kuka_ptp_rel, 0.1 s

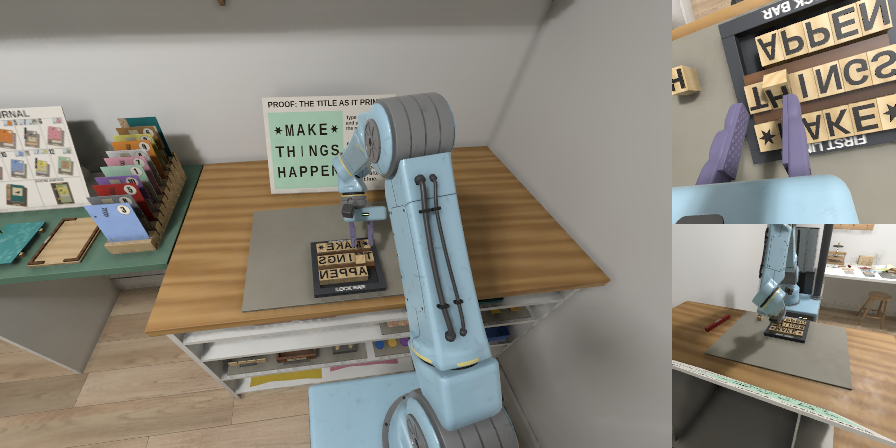R joints -8 40 -2 98 -25 101 -22, 467 70 75, -66 2 -76, 7 100 -4, 31. Torso joints 432. Camera 20 175 620, 68 -8 -72, -12 -99 0

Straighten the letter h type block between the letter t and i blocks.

PTP_REL {A1 0.10, A2 0.38, A3 0.40, A4 -0.21, A5 -0.18, A6 0.43, A7 -0.99}
